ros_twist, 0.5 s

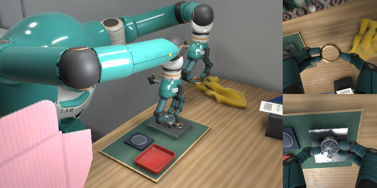R 470 96 38, 0 2 -100, 0 100 2, 39, tips 0 -29 129, 12 27 130, -12 27 130. L 458 294 104, 0 1 -100, 28 96 1, 44, tips 0 33 131, 12 -28 131, -12 -28 131. Base. Camera 870 -577 501, -54 72 -44, 79 61 2

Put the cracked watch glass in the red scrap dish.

right_twist: {linear: {x: 0.000, y: 0.000, z: 0.000}, angular: {x: 0.00, y: 0.00, z: 0.00}}
right_gripper: {position: 0.021}
right_thumb: {thumb_x: 0.000, thumb_y: 0.004, thumb_z: -0.003}
right_index: {index_x: 0.000, index_y: -0.002, index_z: -0.002}
right_middle: {middle_x: 0.000, middle_y: -0.002, middle_z: -0.002}
left_twist: {linear: {x: 0.000, y: 0.000, z: 0.000}, angular: {x: 0.00, y: 0.00, z: 0.00}}
left_gripper: {position: 0.030}
left_thumb: {thumb_x: 0.000, thumb_y: 0.000, thumb_z: 0.000}
left_index: {index_x: 0.000, index_y: 0.000, index_z: 0.000}
left_middle: {middle_x: 0.000, middle_y: 0.000, middle_z: 0.000}
cmd_vel: {linear: {x: 0.000, y: 0.000}, angular: {z: 0.000}}
